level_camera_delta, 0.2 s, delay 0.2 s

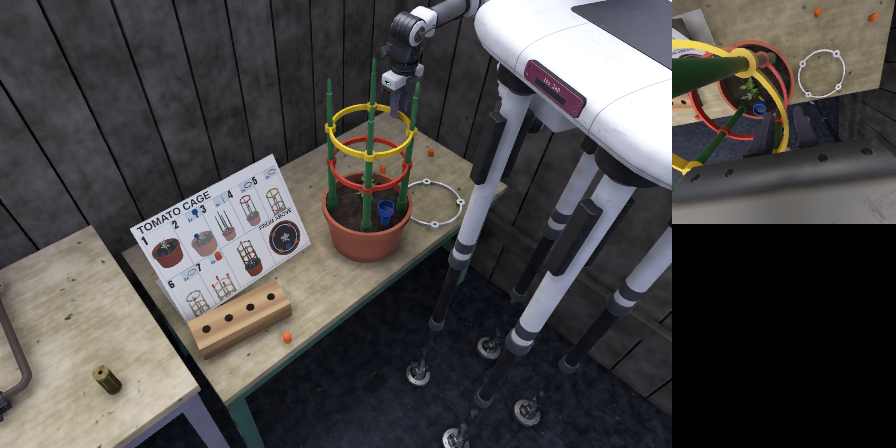R 167 707 1048, 0 100 1, 74 -1 68, 27. Base. Camera 1153, 0 74 67, 100 0 0

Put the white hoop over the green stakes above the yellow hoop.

R500486500500500500501 B500500500
